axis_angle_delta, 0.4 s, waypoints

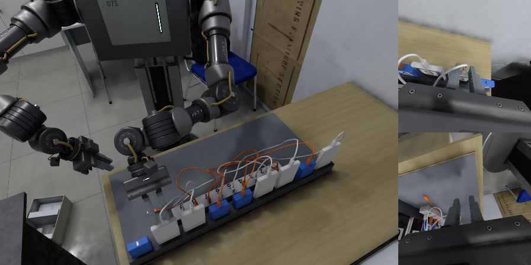R 491 -127 874, -18 47 -86, -94 -34 1, 20. L 715 70 935, 71 28 -64, 37 -93 0, 19. Base. Camera 975 181 1529, -68 0 -74, 5 100 -5

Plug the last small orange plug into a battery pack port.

right position: 2.1 2.0 -0.5; rotation: -0.89 -0.18 -0.41 3.4
left position: -1.6 -0.6 1.6; rotation: -0.71 -0.61 0.35 0.5
base: 0.0 0.0 0.0
